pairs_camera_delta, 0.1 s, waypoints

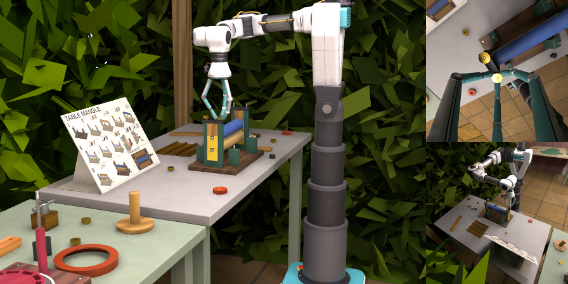R 26 -93 2174, 1 97 24, 99 -4 11, 18, tips 0 -15 198, 13 6 198, -13 9 198. Base. Camera 634, -1 -97 -24

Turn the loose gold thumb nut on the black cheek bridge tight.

position x=+0 y=-1 z=-1 rotation rx=+0.1 ry=+13.7 rz=+3.3 grip=+4 thumb thumb_x=+0 thumb_y=+22 thumb_z=-9 index index_x=-35 index_y=-12 index_z=-16 middle middle_x=+28 middle_y=-21 middle_z=-15 | base forward=+0 left=+0 turn_left=+0.0
